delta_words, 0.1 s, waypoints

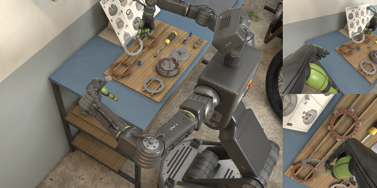R -1 1304 1454, -45 56 -70, 30 83 47, 0, tips 15 41 124, 17 52 125, 6 44 70, -10 40 62, -21 40 56. L -130 1151 948, 51 77 39, 61 1 -79, 96, tips 15 12 123, 21 -106 124, 4 -106 125, -13 -107 122, -28 -104 102. Base. Camera 1434, 1 78 63, 100 -1 0

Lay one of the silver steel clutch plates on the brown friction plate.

R right 56 up 26 near 31 tipnear 1 ccw 1 tipleft 1 open 1t502520491i503480490m500500496r500500496l500500498 L right 0 tipaway 0 B500501500
